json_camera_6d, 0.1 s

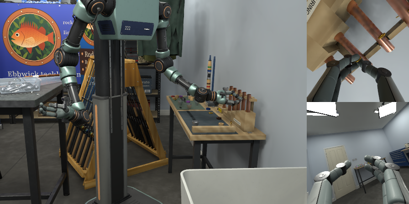R -443 19 1102, -34 -26 -90, -93 20 30, 31, tips 0 -25 145, 12 23 147, -12 23 147. L 513 -19 1578, 99 10 10, 4 -87 49, 0, tips 0 6 144, 12 -4 145, -12 -4 146. Base. Camera 496, 1 -97 -22
{"right": {"position": [-0.443, 0.019, 1.102], "rotation": [-0.102, -0.943, 0.315, -0.934, 0.200, 0.296], "gripper": 0.031, "thumb": [0.000, -0.025, 0.145], "index": [0.012, 0.023, 0.147], "middle": [-0.012, 0.023, 0.147]}, "left": {"position": [0.513, -0.019, 1.578], "rotation": [-0.132, 0.478, 0.868, 0.039, -0.873, 0.487], "gripper": 0.000, "thumb": [0.000, 0.006, 0.144], "index": [0.012, -0.004, 0.145], "middle": [-0.012, -0.004, 0.146]}, "base": [0.000, 0.000, 0.000]}

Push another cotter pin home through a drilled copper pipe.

{"right": {"position": [-0.443, 0.019, 1.102], "rotation": [-0.103, -0.943, 0.316, -0.934, 0.201, 0.296], "gripper": 0.031, "thumb": [0.000, -0.025, 0.145], "index": [0.012, 0.024, 0.147], "middle": [-0.012, 0.023, 0.147]}, "left": {"position": [0.513, -0.018, 1.578], "rotation": [-0.132, 0.478, 0.868, 0.039, -0.873, 0.487], "gripper": 0.005, "thumb": [0.000, 0.014, 0.144], "index": [0.012, -0.013, 0.145], "middle": [-0.012, -0.014, 0.146]}, "base": [0.000, 0.000, 0.000]}
